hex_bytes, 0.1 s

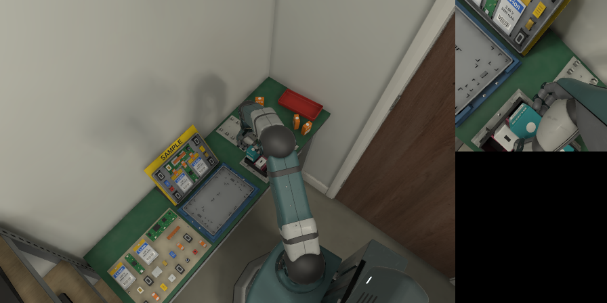R 49 1230 682, 47 77 -43, -60 63 49, 36, tips 12 17 124, 23 66 96, 5 70 101. Base. Camera 2134, -4 87 49, 100 5 0

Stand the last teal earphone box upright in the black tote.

7F8827830800800800C77800800800800800800800800800800800800
